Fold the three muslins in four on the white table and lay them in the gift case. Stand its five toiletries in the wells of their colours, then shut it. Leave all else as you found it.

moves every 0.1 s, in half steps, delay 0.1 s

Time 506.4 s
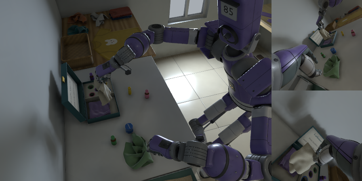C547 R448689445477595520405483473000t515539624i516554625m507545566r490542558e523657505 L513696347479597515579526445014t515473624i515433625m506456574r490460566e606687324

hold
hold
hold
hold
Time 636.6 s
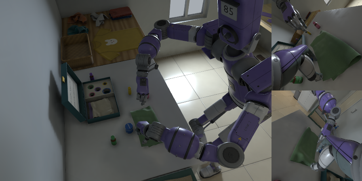C547 R499719437479598498510500400029t515517624i515577625m506543574r490540566e534664529 L498738389473596494527501404032t515486624i515421625m506457574r490460566e581690337

L500512500
L499512502
L500512500
hold
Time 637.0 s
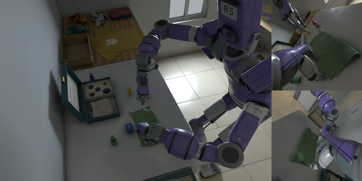C547 R499719437479598498510500400029t515517624i515577625m506543574r490540566e534664529 L498741389473596494527501404032t514486624i515421625m506457574r490460566e582692338

L500506500
Lt501500501
hold
Lt501497501i500503500
L500506500t501495500i500505500
L499506502i500505500
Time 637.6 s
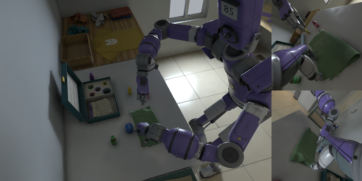C547 R499719437479598498510500400029t515517624i515577625m506543574r490540566e534664529 L498741389473596493527501404031t514486625i515423625m506457574r490460566e582692338

L498506503t501495500i500505500
L498506506t501495500i500505500
Lt501495500i500505500
L500506504t501494500i500505500
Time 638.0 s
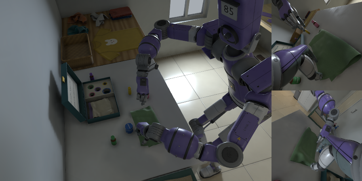C547 R499719437479598498510500400029t515517624i515577625m506543574r490540566e534664529 L498741389473596493527501404026t514484625i515428625m506457574r490460566e581692338

L500506504i500506500
L500506504t502494500i500506500
Lt502493500i500506500
L501506503i501507500
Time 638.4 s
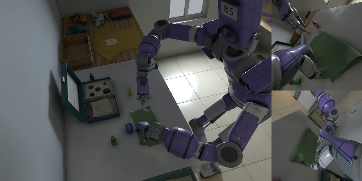C547 R499719437479598498510500400029t515517624i515577625m506543574r490540566e534664529 L498741390473596494527501404020t513480625i515433626m506457574r490460566e581692339

L500506504t502493500i501507500
Lt502493499i501508499
L501508503t501493499i501508499
L501508503t501494500i501507500
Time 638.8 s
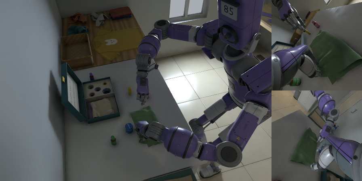C547 R499719437479598498510500400029t515517624i515577625m506543574r490540566e534664529 L498740391473596494527501404010t514474625i515440626m506457574r490460566e581692339

L501506503t501495500i501506500
Lt500496500i501507499
L499508502t500495500i501508498
L499508502t500495500
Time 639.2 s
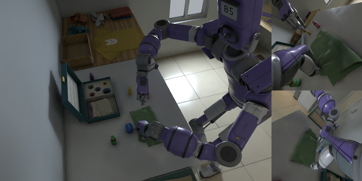C547 R499719437479598498510500400029t515517624i515577625m506543574r490540566e534664529 L497740392473596494527502404001t514468625i516446626m506457574r490460566e580692339

L501506503t501494500i501505499
L500506504t501493500
Lt501492499
L498506503t502490499
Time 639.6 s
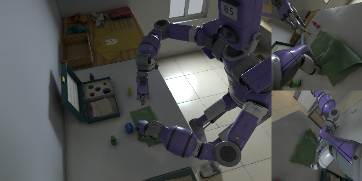C547 R499719437479598498510500400029t515517624i515577625m506543574r490540566e534664529 L497740392473596494527501404000t513466626i517452625m506457574r490460566e580692340

L498506506t502489499
Lt503491497i501505498
Lt503487495i501510496m500500498r500499498
Lt503483494i502513495m500500497r500500497
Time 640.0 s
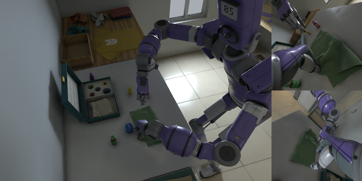C547 R499719437479598498510500400029t515517624i515577625m506543574r490540566e534664529 L497740393473596493527501404000t513464626i517452625m506457574r490460566e580692340

Lm500500497r500500497
Lm500500497r500500497
Lm500500497r500500497
Lm500500497r500500497
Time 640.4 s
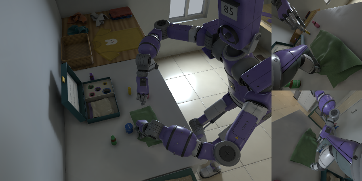C547 R499719437479598498510500400029t515517624i515577625m506543574r490540566e534664529 L497741393473596493527501404000t513464626i518453624m506457570r490460562e580692340

Lm500500497r500500497
Lm500500497r500499497
Lm500500497
Lm500500497r500499498
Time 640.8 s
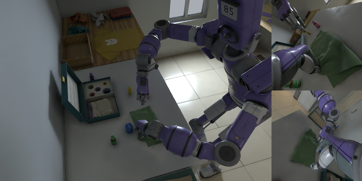C547 R499719437479598498510500400029t515517624i515577625m506543574r490540566e534664529 L497741393473596493527501404000t513464626i518453624m506457566r490459558e580692340

Lt504481494i502512495m500499498r500499498
L500500500i502513494
L500492500t504480494m500499499r500499499
L501486498
L502484497t503485496i502510496r500499500
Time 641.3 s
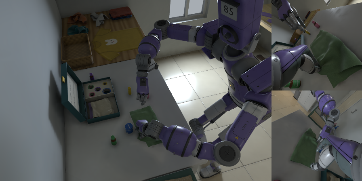C547 R499719437479598498510500400029t515517624i515577625m506543574r490540566e534664529 L497740393473596494527501404000t513463625i517452625m506455563r490458556e580692340

L502486497t503489497i501507497
L503486495i501508497m500500502r500500502
L504486493
L505488492m500500502r500501502
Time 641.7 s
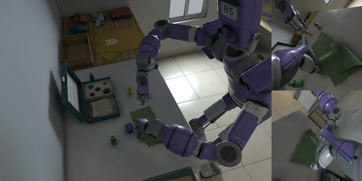C547 R499719437479598498510500400029t515517624i515577625m506543574r490540566e534664529 L498737392473596494527501404000t512463625i517450625m506455563r490457556e580691339

L507488493
L507488493
L509490489m500501501
L509490489
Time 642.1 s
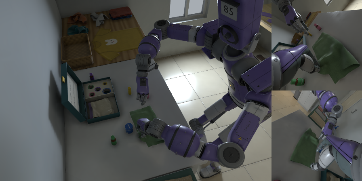C547 R499719437479598498510500400029t515517624i515577625m506543574r490540566e534664529 L499734390473596494527501404000t512463625i517451625m506455565r490458558e581690337

L506494494
hold
hold
hold
L506490499
